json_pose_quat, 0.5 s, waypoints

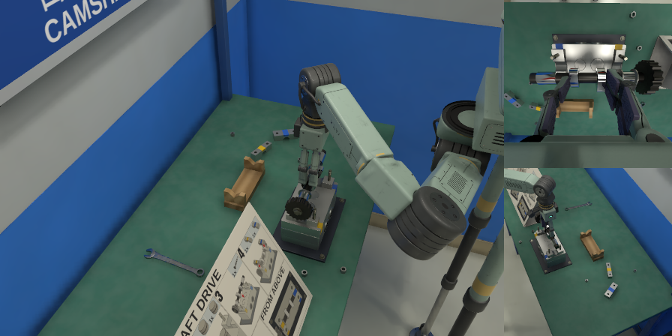R 545 91 193, 1 -1 -100, -1 100 -1, 60. Base. Camera 354 908 945, 29 -68 -67, -93 -37 -3
{"arm": {"position": [0.545, 0.091, 0.193], "rotation": [0.003, -0.003, 1.000, -0.004], "gripper": 0.060}, "base": [0.000, 0.000, 0.000]}

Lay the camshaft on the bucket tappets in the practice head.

{"arm": {"position": [0.542, 0.091, 0.158], "rotation": [0.000, -0.003, 1.000, 0.000], "gripper": 0.048}}
